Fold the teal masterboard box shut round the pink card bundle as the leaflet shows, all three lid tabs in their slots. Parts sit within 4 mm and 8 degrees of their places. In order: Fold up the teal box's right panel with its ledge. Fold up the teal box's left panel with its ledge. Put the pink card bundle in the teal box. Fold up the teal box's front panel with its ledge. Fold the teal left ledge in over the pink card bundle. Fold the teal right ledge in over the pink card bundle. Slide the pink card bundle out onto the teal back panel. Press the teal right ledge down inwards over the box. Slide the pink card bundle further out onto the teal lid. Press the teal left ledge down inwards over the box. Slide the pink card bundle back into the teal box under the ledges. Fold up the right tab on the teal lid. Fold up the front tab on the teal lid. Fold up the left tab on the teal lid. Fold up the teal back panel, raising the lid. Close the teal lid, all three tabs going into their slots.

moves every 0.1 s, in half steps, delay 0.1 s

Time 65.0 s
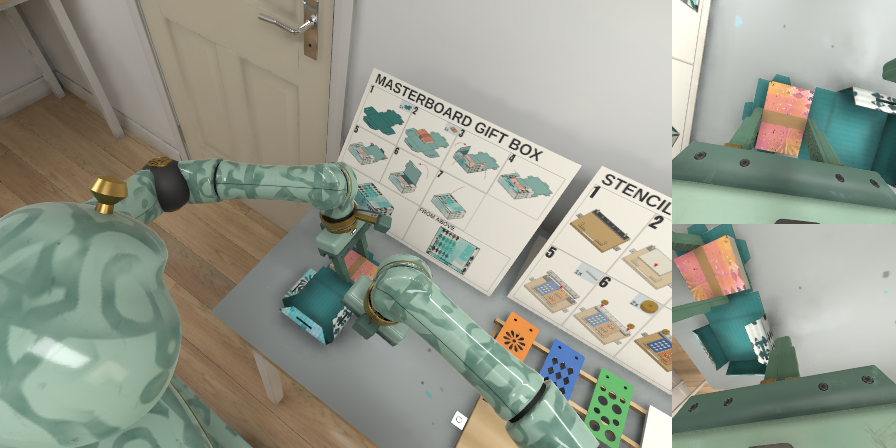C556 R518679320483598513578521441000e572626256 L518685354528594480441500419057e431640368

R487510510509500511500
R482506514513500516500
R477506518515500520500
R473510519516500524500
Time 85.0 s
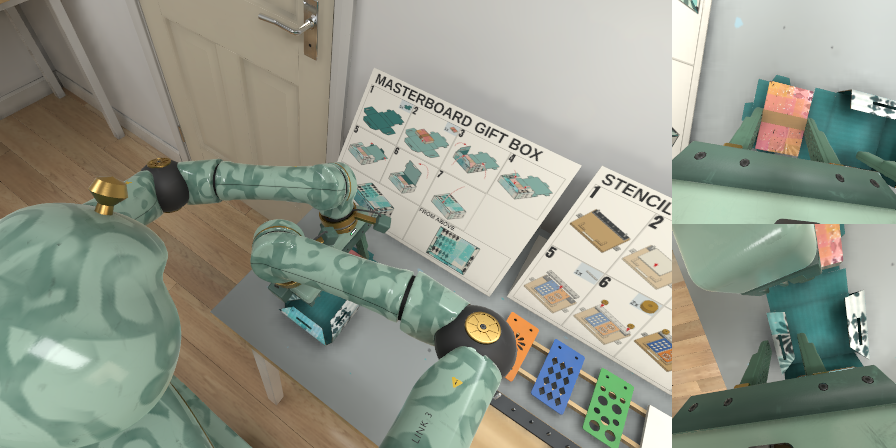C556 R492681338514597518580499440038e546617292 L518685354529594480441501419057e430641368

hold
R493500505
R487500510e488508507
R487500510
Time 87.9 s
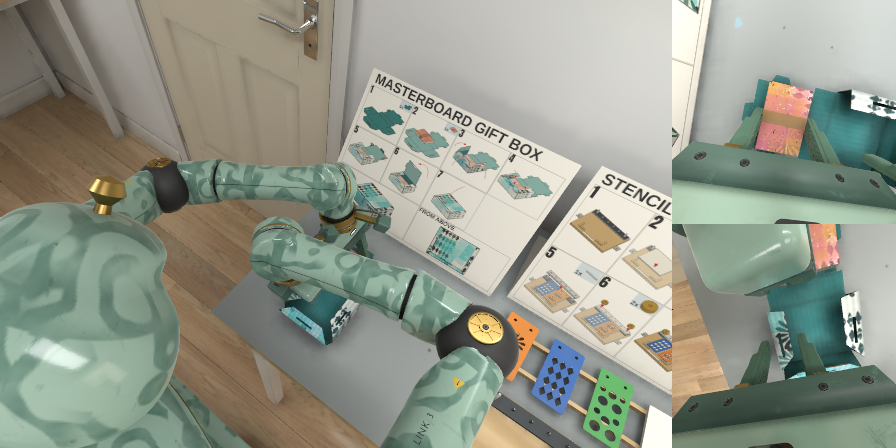C556 R492679338514597518580499440038e546617292 L518685354529594480441501419057e430641368

R494500507
R487502510
R489502509
R495500504
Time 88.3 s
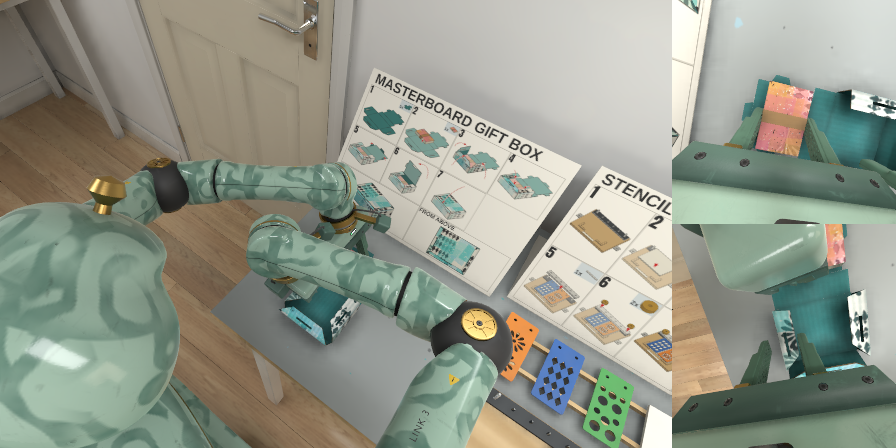C556 R490680339514597518580499440038e544617293 L518685354529594480441501419057e430641368

hold
hold
R506490498
R513480490
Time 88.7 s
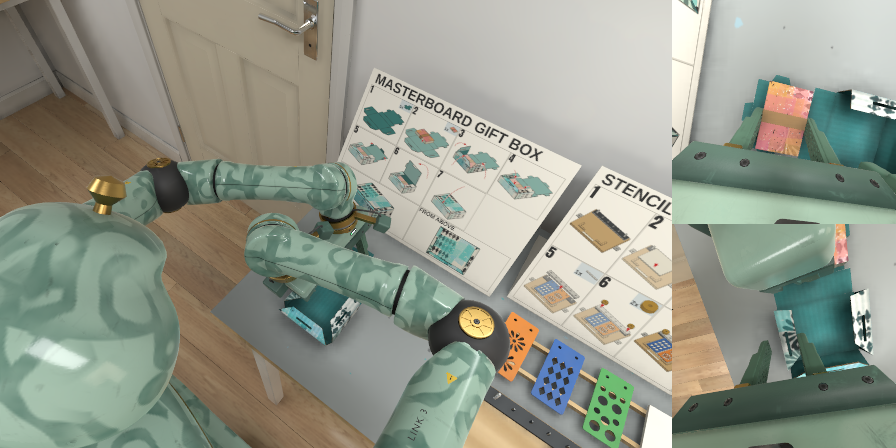C556 R489679339514597518580499440038e544617293 L518685354529594480441501419057e430641368

R530466479
R545458467
R562470455e561482447
R570488450500500500462e564500439
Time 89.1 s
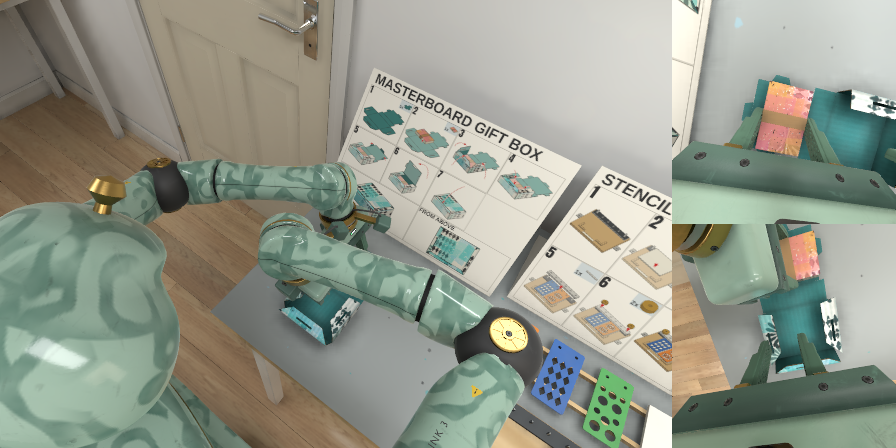C556 R497672334514597518580500440038e550611289 L518685354529594480441501419057e430641368

R575502446497500503500 L500504500
R576504447493500505500 L497494499
R581504454490502506500 L493490494
R584506462490500508500 L487488484
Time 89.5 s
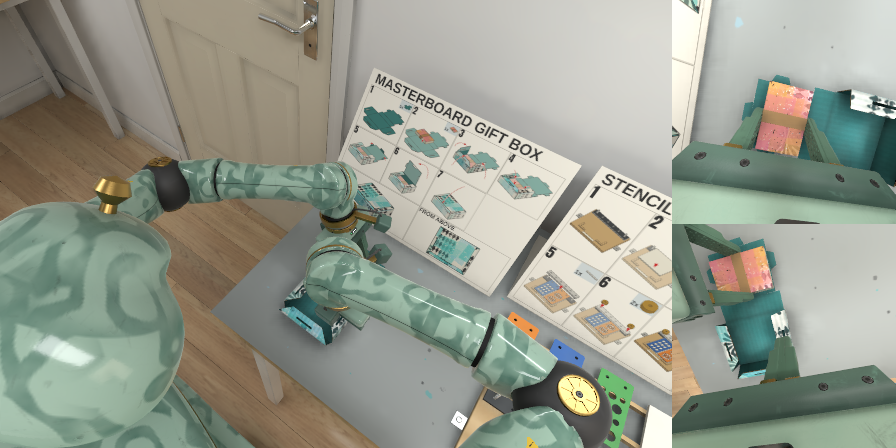C556 R512672323511598516580501440000e563612274 L518685354528594480441500419057e431641368

R586510472492500507500 L476494469
R585512485491500506500 L466498453
R574512517491500506500 L456500445
R558512548492500507500e495524509 L452500442
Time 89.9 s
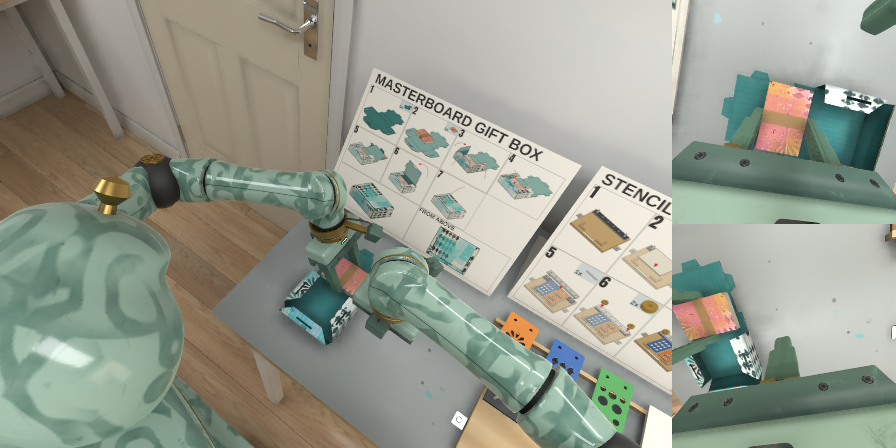C556 R530674319506599510580502440000e572616258 L512683347528594481441501419057e427640370

R546514570491502506500 L453502443
R534516577491500506500 L458502446
R512518583494500507500 L467504455
R494516580496500506500 L476506469
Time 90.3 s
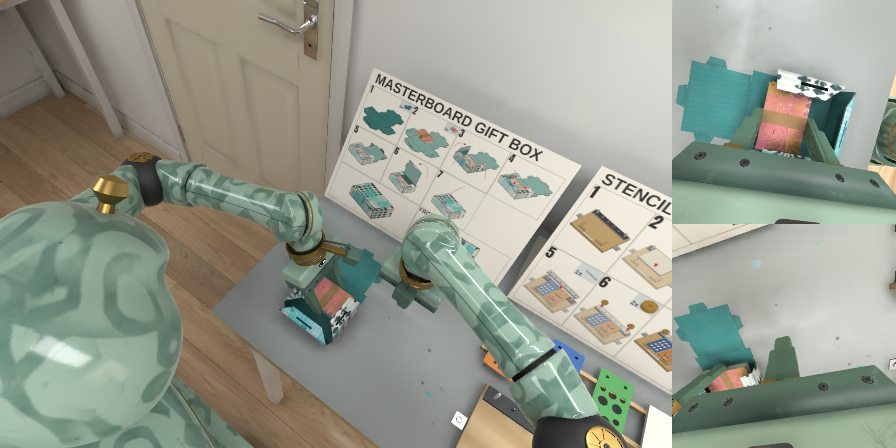C556 R539677334500600504580502440000e569619263 L503684335529594480441501419057e421641371

R489510552497500503500 L488508486
L496508495
R496500502
L499504498
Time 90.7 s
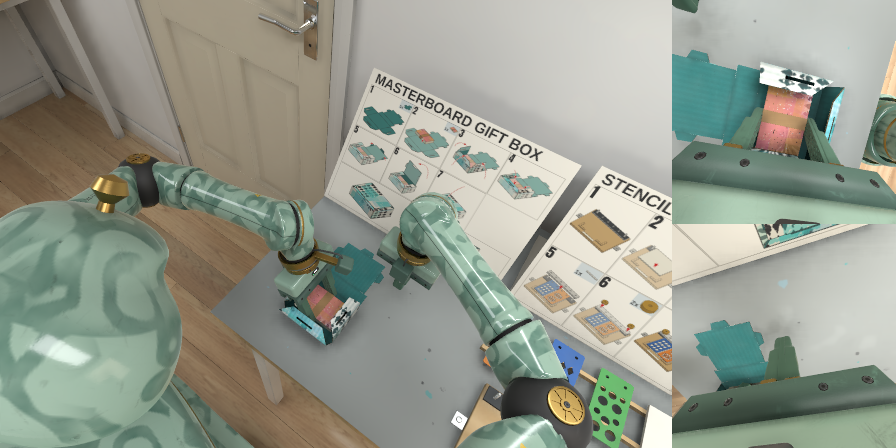C556 R538679342497600502580503440000e563621273 L501685332529594480441501419057e419642371

L499504498
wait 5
R499498498
hold
hold
hold
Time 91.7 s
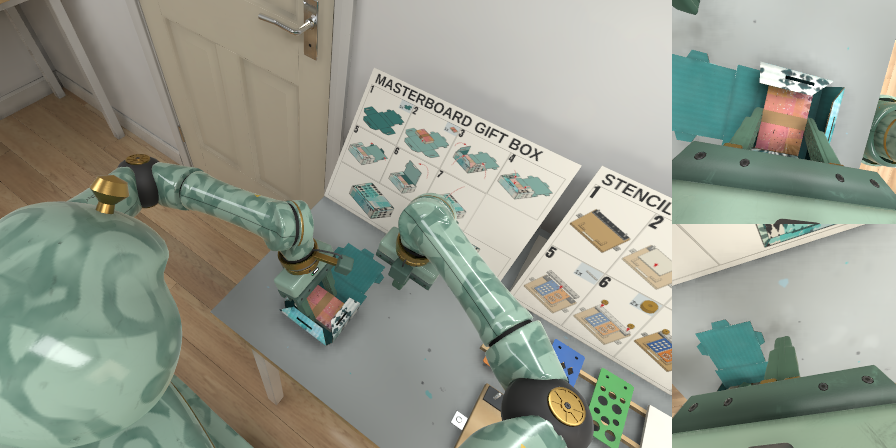C556 R538679342498600502580503440000e564621273 L501685332529594480441501419057e419643371

L499500498
L500498496
L500500496
L499502498501500502510
L500504500501500502507
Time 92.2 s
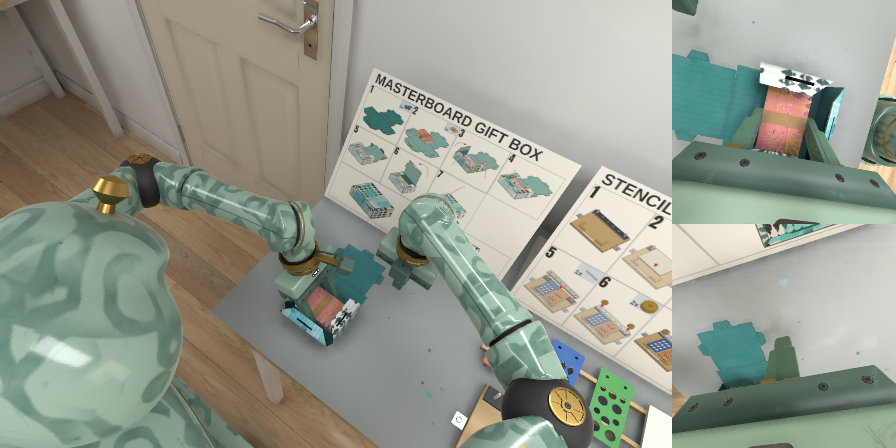C556 R538679342498600502580503440000e564621273 L501685332528594480441501419057e420642371

hold
hold
L499498498
L500490500
